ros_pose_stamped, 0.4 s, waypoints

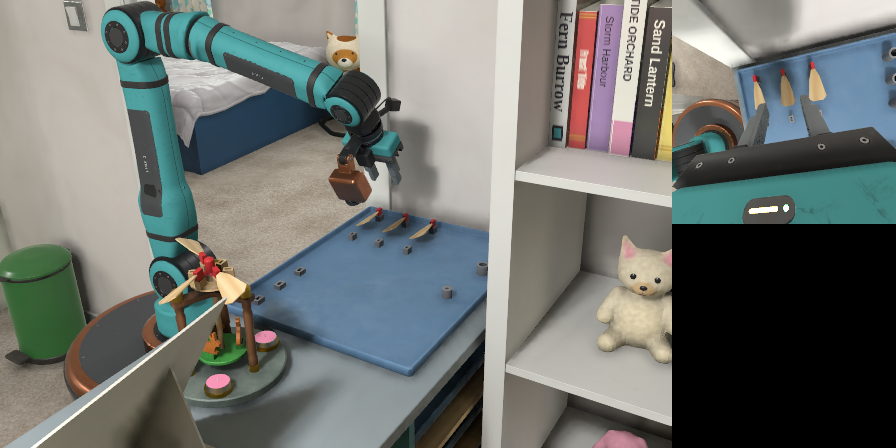R 576 118 937, 2 49 -87, 100 -4 0, 45. Camera 1266 -1148 1494, -49 76 -42, 85 52 -6
pose: {position: {x: 0.5764, y: 0.1184, z: 0.9374}, orientation: {x: -0.699, y: -0.669, z: -0.182, w: 0.176}}
gripper: {position: 0.0447}

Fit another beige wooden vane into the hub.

pose: {position: {x: 0.5801, y: 0.2043, z: 0.8521}, orientation: {x: -0.706, y: -0.661, z: -0.185, w: 0.175}}
